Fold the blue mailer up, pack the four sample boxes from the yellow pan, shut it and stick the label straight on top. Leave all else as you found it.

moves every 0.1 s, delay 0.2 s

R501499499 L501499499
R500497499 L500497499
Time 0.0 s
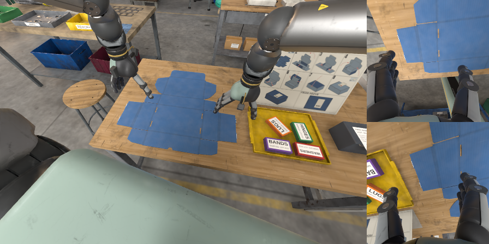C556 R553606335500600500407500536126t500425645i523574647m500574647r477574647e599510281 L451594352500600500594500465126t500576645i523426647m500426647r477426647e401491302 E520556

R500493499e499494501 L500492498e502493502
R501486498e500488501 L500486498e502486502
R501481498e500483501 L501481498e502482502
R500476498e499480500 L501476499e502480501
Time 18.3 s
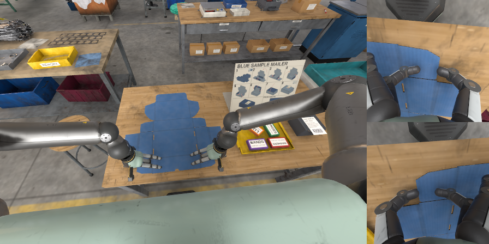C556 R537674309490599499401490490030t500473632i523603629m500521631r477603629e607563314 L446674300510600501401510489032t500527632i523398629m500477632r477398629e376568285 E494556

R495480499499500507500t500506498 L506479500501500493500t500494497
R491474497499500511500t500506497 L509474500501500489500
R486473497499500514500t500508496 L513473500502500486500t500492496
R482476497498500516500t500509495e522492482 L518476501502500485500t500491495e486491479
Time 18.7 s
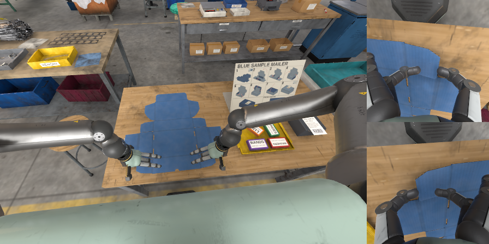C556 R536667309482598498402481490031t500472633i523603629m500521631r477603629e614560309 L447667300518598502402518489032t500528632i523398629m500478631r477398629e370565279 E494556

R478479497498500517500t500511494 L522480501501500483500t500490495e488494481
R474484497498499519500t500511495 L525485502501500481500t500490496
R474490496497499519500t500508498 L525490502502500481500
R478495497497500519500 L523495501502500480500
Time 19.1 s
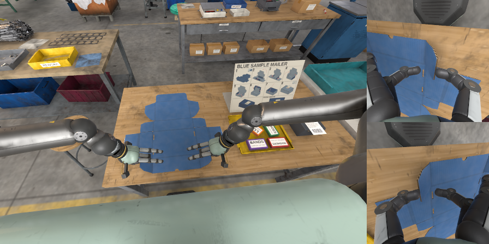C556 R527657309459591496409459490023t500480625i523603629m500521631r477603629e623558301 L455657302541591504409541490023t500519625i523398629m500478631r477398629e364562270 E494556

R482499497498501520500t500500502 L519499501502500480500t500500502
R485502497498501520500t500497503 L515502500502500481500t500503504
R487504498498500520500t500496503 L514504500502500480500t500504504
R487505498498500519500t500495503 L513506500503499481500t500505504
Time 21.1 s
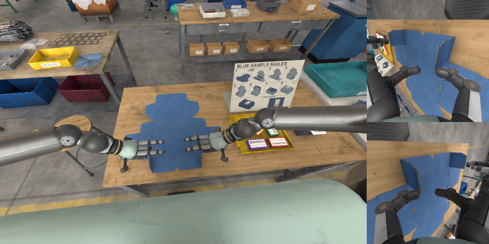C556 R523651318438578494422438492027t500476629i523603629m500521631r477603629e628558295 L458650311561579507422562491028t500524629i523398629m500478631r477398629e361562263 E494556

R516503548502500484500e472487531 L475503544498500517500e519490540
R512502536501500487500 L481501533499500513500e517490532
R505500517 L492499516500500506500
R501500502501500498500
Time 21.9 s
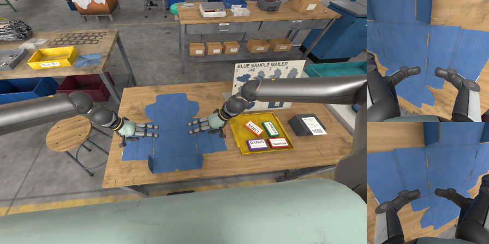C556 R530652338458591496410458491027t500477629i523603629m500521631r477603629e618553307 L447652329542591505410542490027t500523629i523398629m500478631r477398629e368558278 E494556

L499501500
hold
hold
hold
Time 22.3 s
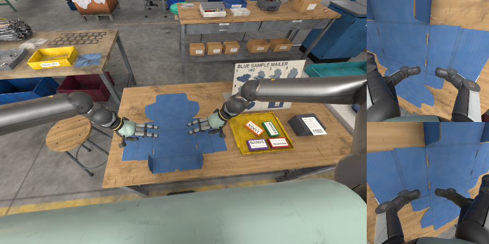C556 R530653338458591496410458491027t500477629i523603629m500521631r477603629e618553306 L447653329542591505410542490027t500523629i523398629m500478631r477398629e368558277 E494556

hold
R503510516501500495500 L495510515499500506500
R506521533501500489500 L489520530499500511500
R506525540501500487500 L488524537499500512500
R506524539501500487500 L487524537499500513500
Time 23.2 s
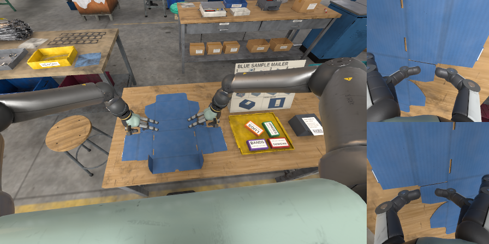C556 R534668362483598497402483490027t500477629i523603629m500521631r477603629e594556321 L438668352517599501402517489027t500523629i523398629m500478631r477398629e388561298 E494556

R502518508 L497518508
R501515501501500499500 L499515501
R500509498 L500509498501500501500
R500507498
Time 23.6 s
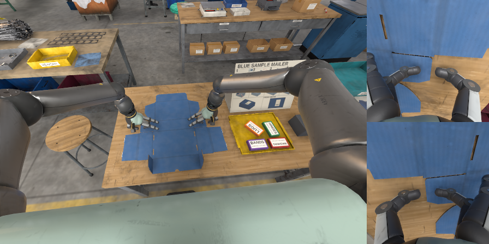C556 R535675367489599499401489490026t500478627i523603629m500521630r477603629e586560324 L436675357511599501401511489026t500522628i523398629m500478630r477398629e395565303 E494556

Rt500499502
Rt500499503 Lt500501502
Lm500501502
R497506498t500499504m500500502 L503505499t500501503
R494505498 L506504499
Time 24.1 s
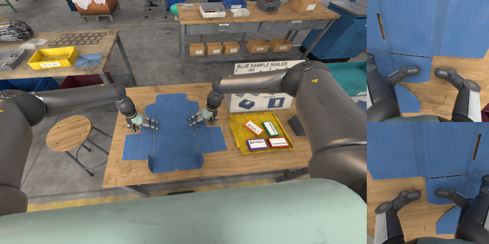C556 R535676368490599500401490490026t500478627i523603629m500521629r477603629e585560326 L436675358510600502401510489026t500522627i523398629m500478629r477398629e396565304 E494556

R492503497t500498504m500501503 L507503500t500502503
R490502497t500498504m500503503 L509502500t500502503
R490502497t500498504 L509501500m500497503
R491501497m500503502 L508501500t500501503m500496502
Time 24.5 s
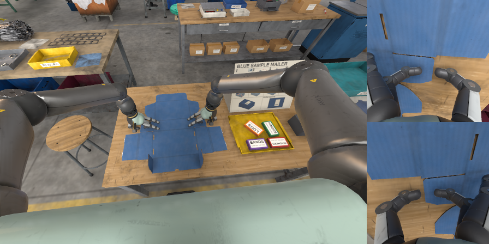C556 R533675368490600499401490490024t500477628i523603629m500519630r477603629e584560326 L438675358509600502401509489024t500523628i523398629m500481630r477398629e397565305 E494556

R494501497t500499503m500503502 L506500499m500496502
R496501497m500501500 L505500499
R497500497t500502501m500500498 L504499499m500499500e502497501
R498498498m500499498 L503497499t500497501m500501499
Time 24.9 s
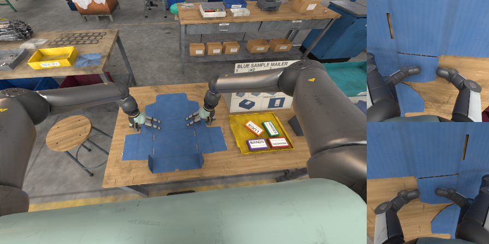C556 R531674367490600499401490490030t500474631i523603629m500522632r477603629e583560326 L440674358509600502401509489030t500526630i523398629m500478632r477398629e398565305 E494556

R498497498t500504500 L503496499t500496500
R498493498t500505499 L503493499500500498500t500495499m500501499
R496484497500500505500t500506498 L505484499501500495500t500494497
R492475497499500510500t500506497 L508475499501500491500
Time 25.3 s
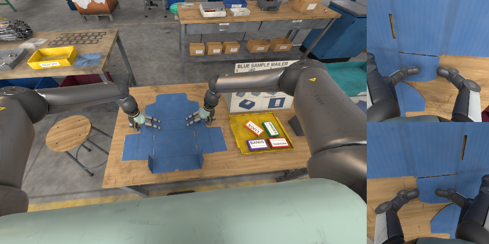C556 R531674367490599499401490490030t500474632i523603629m500521631r477603629e584559325 L440674358509600501401510489031t500526632i523398629m500478631r477398629e397563304 E494556

R488473497499500513500t500507496 L513472500501501487500t500493496
R483474497498500515500t500508495 L517474500502501485500t500492496
R478477496498499517500t500509495 L521478501502500483500t500490495
R475482496498499518500t500510496 L525482502502500482500
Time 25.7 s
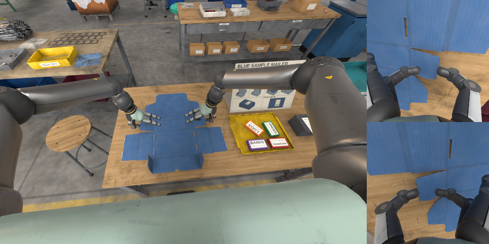C556 R529664367477597498403477491031t500473631i523603629m500521630r477603629e593556322 L442664358523597503403523489031t500527631i523398629m500479631r477398629e389560300 E494556

R475489496498500519500t500508498 L526489502502501481500t500492498
R476493496498500520500t500504501e512512493 L525493502501500480500
R480498496498500520500t500500503e511516492 L521498501502500480500t500500503
R483501496498500519500t500497504 L517501500502500480500t500503504
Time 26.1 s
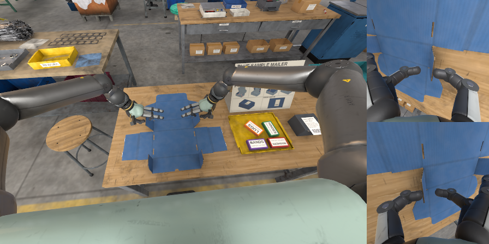C556 R519656366452588496413452491020t500484624i523603629m500521630r477603629e600559319 L452656360547588505412547491020t500516624i523398629m500479631r477398629e384564295 E494556

R486503496498500519500t500496503 L514503500502500481500t500504503
R487504497498500519500t500495502 L514504500503500481500t500505503
R486506497498500520500t500495502 L515506499502500481500t500505502
R485508497499500518500t500495502 L515507500502499482500t500504502e506522496
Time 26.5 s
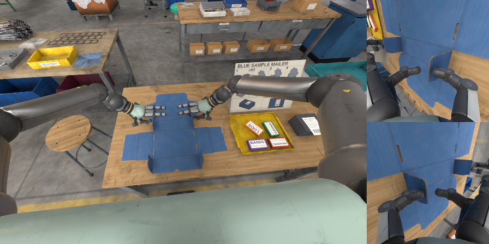C556 R511656365430571493429429493022t500482628i523603629m500521630r477603629e603568315 L460656360570571507429570493022t500519628i523398629m500479631r477398629e382572290 E494556

R486513497499500511500 L514513500502499488500t500504501
R488516498t500497501 L512517500
R492518498 L509518499500500499500
R497517498t500498501 L504517499
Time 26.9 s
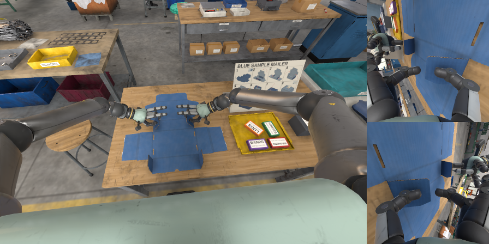C556 R505661364417555491446416494026t500477629i523603629m500521630r477603629e600578314 L466661361583555509445584494026t500522629i523398629m500479631r477398629e385581290 E494556

R499511498 L501511498
R500503499t500496502 L500503498500500501500
R506487499500500498500t500495502 L495487498499500503500t500505502
R513469500500500495500t500494502 L487469498499500505500t500506502
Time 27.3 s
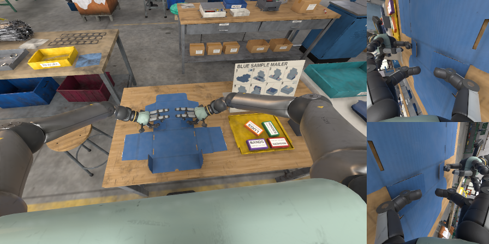C556 R503665365417555492445417494024t500480628i523603629m500521630r477603629e598580315 L467665362583555509445583495024t500520628i523398629m500479631r477398629e387582292 E494556

R519461501501500489500t500497500 L479461497499500511500t500503501
R525466498502500484500t500501499e513459503 L475466493499500516500t500500499
R532478491502500483500 L471478485498500517500t500498499
R537490483501500484500 L467490476498501516500
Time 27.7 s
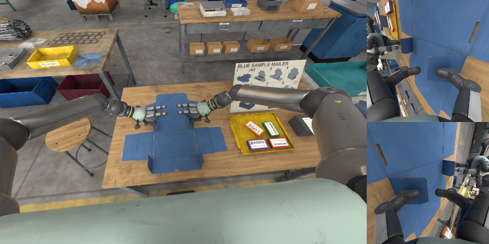C556 R510653364425565493435424493029t500475630i523603629m500521630r477603629e606566313 L461653360575566508435575493029t500525630i523398629m500479631r477398629e379570288 E494556

R541499477501500484500 L465498470498501516500
R543502474502499484500 L464502466498500516500e484482483
R543503472502499484500 L463503463498500516500e485483483
R540503473501500486500 L465503465498501515500
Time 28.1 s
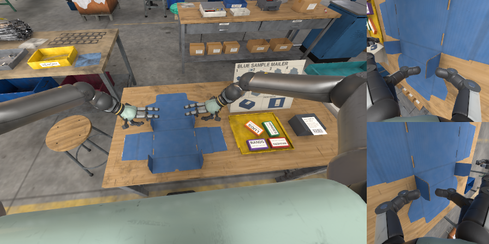C556 R527650357443582495418443492027t500476629i523603629m500521630r477603629e616556308 L446650349556582506418557491027t500523629i523398629m500479631r477398629e371561281 E494556

R525502484500500491500 L479501479499501509500
R508501495
hold
hold
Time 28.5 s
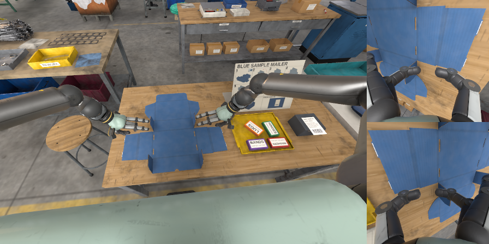C556 R541652349458590496410457491027t500477629i523603629m500521630r477603629e620553304 L434652338542591505410542491027t500523629i523398629m500479631r477398629e367557277 E494556

L500499499
R500498498
R500498498 L500498497
R499497498 L501498498
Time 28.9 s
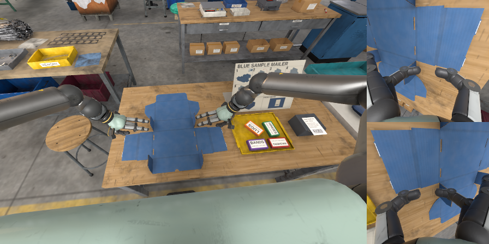C556 R541652348458591496410458491027t500477629i523603629m500521630r477603629e620553304 L434652338542591505410542491027t500523629i523398629m500479631r477398629e367557276 E494556

R499498498
L500499499
hold
hold
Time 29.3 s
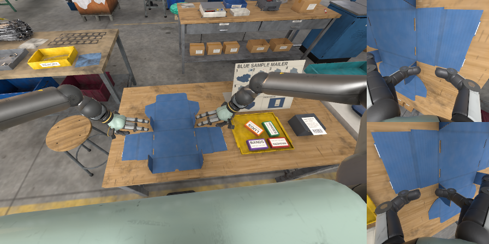C556 R541652348458591496410458491027t500477629i523603629m500521630r477603629e620553304 L434651338542591505410542491027t500523629i523398629m500479631r477398629e367557276 E494556

R514514493501500493500 L489513490499500507500
R527528487502500485500e495502505 L478528482498500515500
R531533485502500483500e492502508 L474533479498500517500
R530531487502500484500 L474532480499500516500
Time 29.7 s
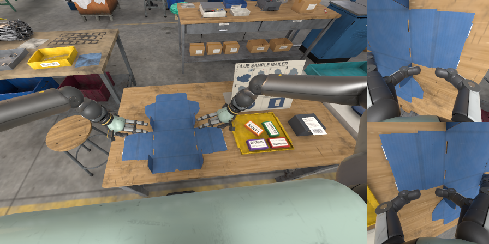C556 R547658345468595497406468491027t500477629i523603629m500521630r477603629e620553304 L429657334532595503406532490027t500523629i523398629m500479631r477398629e368558276 E494556

R526530488501500486500 L479530483499500514500
R518527491501500490500 L486527487499501511500
R510523495501500494500 L492523493
R503517498 L498517498e506506507
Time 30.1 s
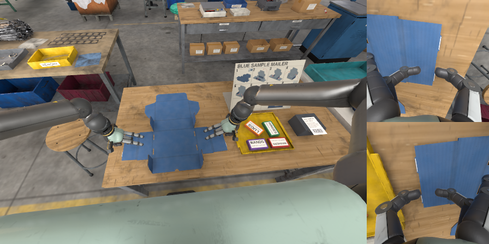C556 R558672341488599498401488491027t500477629i523603629m500521630r477603629e617556307 L419671327511599501401512490027t500523629i523398629m500479631r477398629e370562279 E494556

R500509499 L500510499
hold
Rt500500502m500500501 Lt500501502
hold
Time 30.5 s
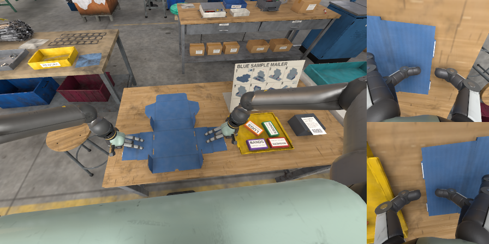C556 R559676342490599500401490490026t500477627i523603629m500521629r477603629e615559309 L418676328510599502401510490026t500522627i523398629m500479629r477398629e371563281 E494556

R499504498t500499503m500500502 Lt500501503m500500502
R495503498 L504503499
R491502497t500499503 L508502499
R488501496t500499503 L511501499t500501503m500498502
R489500496t500499503m500502502 L510500499m500497502
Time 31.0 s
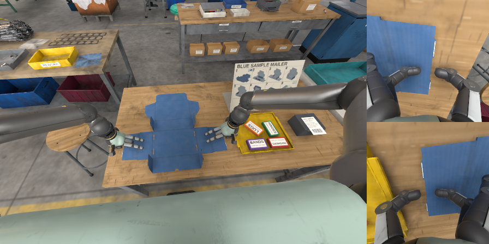C556 R558676341490600499401490490025t500477628i523603629m500520630r477603629e614559310 L419675328510600502401510490024t500522628i523398629m500480630r477398629e371563281 E494556

R493500497t500499503m500502502 L507499499t500501503m500497502
R496499497 L505499499
R497498497t500502502m500501500 L504498499m500500499
R498497497m500500499 L503497499
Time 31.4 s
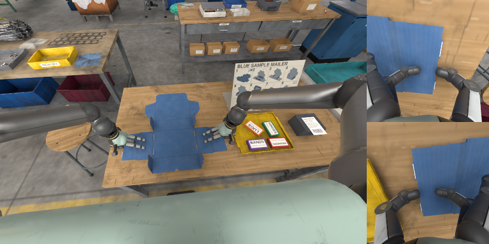C556 R555675340491600499401491490029t500475630i523603629m500521632r477603629e613559310 L421675327509600501401509490029t500525630i523398629m500478632r477398629e372563282 E494556

R498496498 L502496499t500497500
R498493499t500504499 L502493499500500500500t500496499
R496486499500500499500t500505498 L504485500500500502500t500496498
R494479498501500496500t500505497 L508479500500500504500t500495497
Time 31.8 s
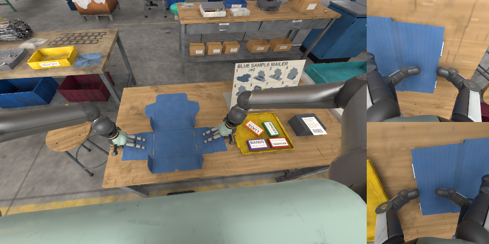C556 R555674340490600499401490490029t500474632i523603629m500521631r477603629e614558309 L422674327510600501401510490030t500526632i523398629m500479631r477398629e371562281 E494556

R489477498501500495500 L512477501500500505500
R485478499500499496500t500506496e484487513 L515478501500500504500t500493496
R481481498500499497500 L519480502500500503500t500492495
R482484497500500497500t500501499 L519484502499500503500t500499499
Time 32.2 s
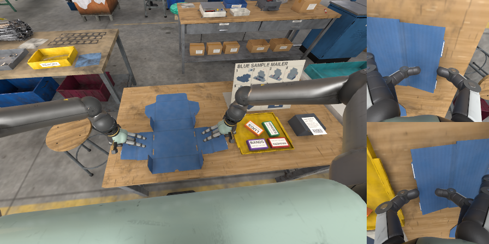C556 R552666339496600500401496490028t500476631i523603629m500521631r477603629e610553313 L425665327503600501401503490029t500525631i523398629m500479630r477398629e374559285 E494556

R480486498t500499500 L520486502499500502500
R483489498500500499500t500498500 L517489500t500502501
R499496498 L501496499
R517502500500500501500 L483502497500500499500e491496491
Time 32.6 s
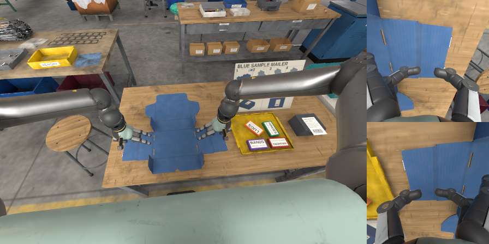C556 R544659339499600500401499490025t500478629i523603629m500521631r477603629e604551317 L433659328500600500401500490025t500521629i523398629m500479630r477398629e379557291 E494556

R528504501500500506500 L472504496501500494500t500501500
R529503502499500510500e535501474 L472503496502500490500
R519502500499500508500 L482502496501500493500
R506500500500500503500 L494500498
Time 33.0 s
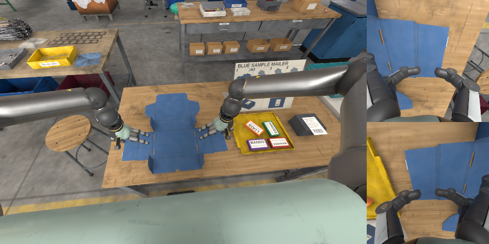C556 R552659339494600499401494490026t500477629i523603629m500521631r477603629e615551308 L425659327506600501401506490026t500523629i523398629m500479630r477398629e371556281 E494556

L499500501
hold
hold
hold
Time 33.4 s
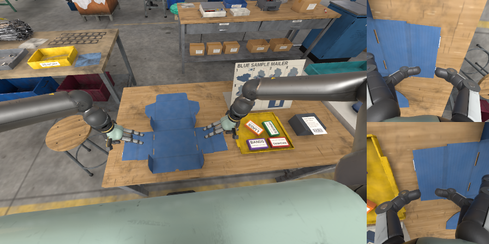C556 R555660340489599499401489490026t500477629i523603629m500521631r477603629e617550307 L422659327510600501401510490027t500523629i523398629m500479630r477398629e369556279 E494556

L501499498
R500500499
hold
hold
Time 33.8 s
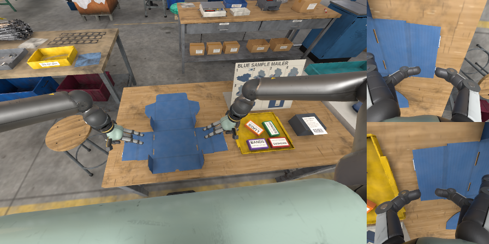C556 R555660340489599499401489490026t500477629i523603629m500521631r477603629e617550307 L422659327510600501401510490027t500523629i523398629m500479630r477398629e369556279 E494556

hold
hold
R508515499 L495515497
R514530499 L491530496
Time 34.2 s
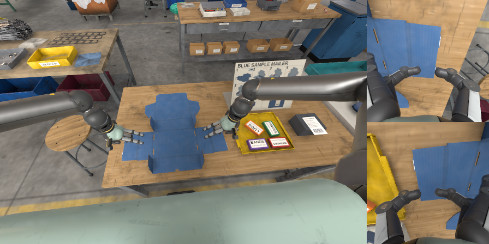C556 R554660340489599499401489490026t500477629i523603629m500521631r477603629e617551307 L422659327510600501401510490027t500523629i523398629m500479630r477398629e369556279 E494556

R512530499 L492531497
R507522500 L495523499
R503518499 L498518498
R501514499 L500514498
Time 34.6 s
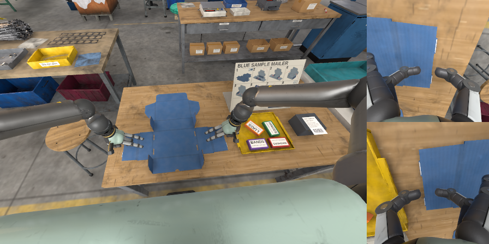C556 R559672340489599499401489490026t500477629i523603629m500521631r477603629e617557307 L419672326510600501401510490027t500523629i523398629m500479630r477398629e370562279 E494556

R500508499 L501507499
hold
R500504499t500499502
L500504499m500500502
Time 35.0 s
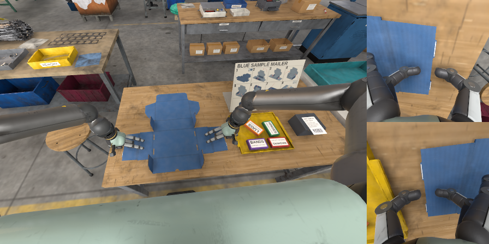C556 R559675341489599499401489490026t500478627i523603629m500521630r477603629e616559308 L419675327509600502401509490026t500523628i523398629m500479630r477398629e371563281 E494556

R499504499t500499503 L501504499t500501502
R496503498 L504503499t500501503
R493502498m500500502 L507503500
R492502498t500499503e495500504 L508502500
R493502498t500499503e495499504 L507502499m500497503
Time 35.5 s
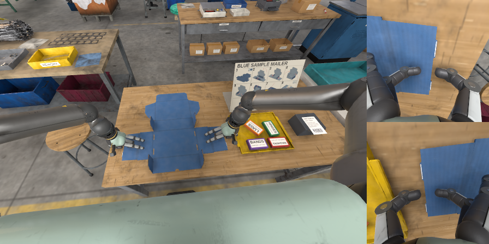C556 R558675341490599499401490490026t500477628i523603629m500520630r477603629e615559309 L420675327509600502401509490024t500523628i523398629m500481629r477398629e371564281 E494556

R494502498t500499503m500502502 L507502499t500500503
R494502497 L507502499
Rm500502501 Lm500497502
Rm500502501 Lm500497501
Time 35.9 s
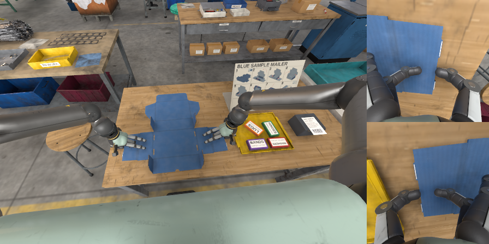C556 R556675340490600499401490490026t500476629i523603629m500520631r477603629e614559310 L422675327509600501401509490026t500524629i523398629m500480631r477398629e372564282 E494556

R497503498m500502500
Rt500502502 L504503498500500498500t500497501
Rt500503502 Lt500496501
Rm500500499 Lt500495500m500500499
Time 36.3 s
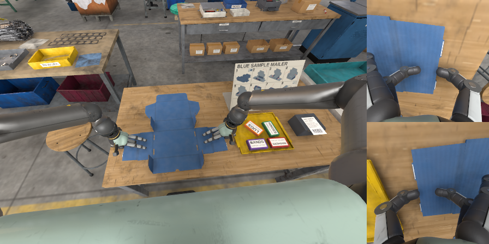C556 R556675340490600499401490490030t500475630i523603629m500522631r477603629e614559310 L422675327509600502401509489030t500526630i523398629m500478632r477398629e372564282 E494556

Rt500504501m500499499
R497502498 L504502498t500494500m500501499
R497500498 L504501499
R497499498t500505500 L504499499t500494499
R497497498 L505497499t500493499
R497496498 L504496499t500493498
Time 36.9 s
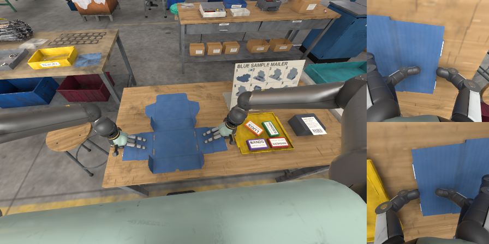C556 R556675340490600499401490490029t500475631i523603629m500522631r477603629e614558309 L422674327509600501401509489029t500525630i523398629m500478631r477398629e372564281 E494556

R497494498t500506498 L504494499t500492497
R497492498500500500500t500507497 L504492499500500500500
R496491499500500499500t500508496 L505491499500500501500t500492496
R495491499500500498500t500508495 L505491500500500502500
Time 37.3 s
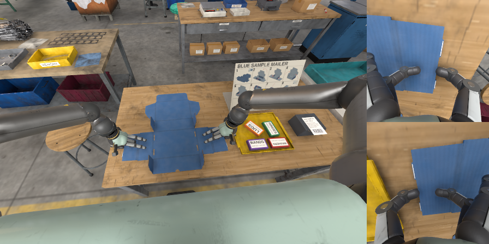C556 R556673339490600499401490490030t500474632i523603629m500522631r477603629e615557308 L422673326509600501401510489029t500525631i523398629m500478631r477398629e371563281 E494556

R495492499t500509495 L505491501500501502500t500492495
Rt500509494 L505494501
R496497499501500500500t500509494 Lt500492495
Rt500509494 Lt500492495
